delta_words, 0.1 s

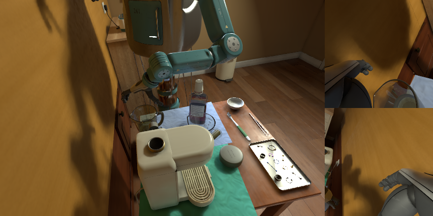R -186 62 685, 0 100 0, -58 0 -81, 96, tips 15 -12 123, 21 106 124, 4 106 125. L -125 455 563, 1 100 0, 95 0 -30, 96, tips 15 35 107, 21 -128 108, 4 -129 110. Camera 632, -6 65 76, 100 9 0

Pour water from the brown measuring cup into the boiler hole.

R right 0 L down 24 tipaway 0t500497504i500504503m500504503
